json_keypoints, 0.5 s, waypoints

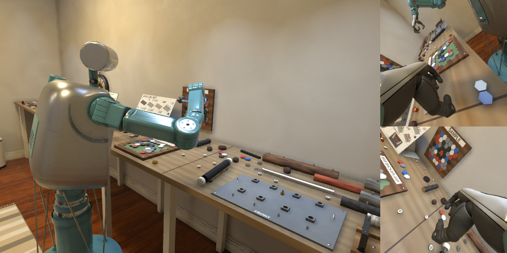R 582 -222 189, 4 2 -100, 88 48 5, 23, tips 17 21 106, 16 73 107, 6 44 74. L 347 381 86, 2 -5 -100, -43 90 -5, 23, tips 17 -21 106, 16 -73 108, 6 -44 74. Base. Camera -157 -1073 446, 60 76 -22, 79 -61 5
{"right": {"points": [577.2, -224.4, 308.9, 562.9, -231.8, 188.1, 600.7, -211.4, 190.0], "thumb": [16.7, 20.5, 106.2], "index": [16.5, 73.3, 107.4], "middle": [6.1, 43.7, 73.9]}, "left": {"points": [343.7, 386.4, 206.3, 337.4, 400.3, 85.3, 355.8, 361.5, 87.6], "thumb": [16.6, -20.6, 106.1], "index": [16.4, -73.5, 108.1], "middle": [6.5, -43.8, 73.8]}, "base": [0.0, 0.0, 0.000]}

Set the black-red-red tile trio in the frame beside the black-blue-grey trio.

{"right": {"points": [577.6, -224.4, 308.6, 563.2, -232.1, 187.8, 601.3, -211.5, 189.7], "thumb": [16.6, 20.2, 106.6], "index": [16.4, 73.4, 107.3], "middle": [6.1, 43.8, 73.7]}, "left": {"points": [325.6, 523.7, 189.1, 316.9, 538.6, 68.4, 339.3, 501.5, 70.0], "thumb": [16.5, -20.7, 106.0], "index": [16.1, -73.5, 108.0], "middle": [6.5, -43.8, 73.9]}, "base": [0.1, -0.1, 0.000]}
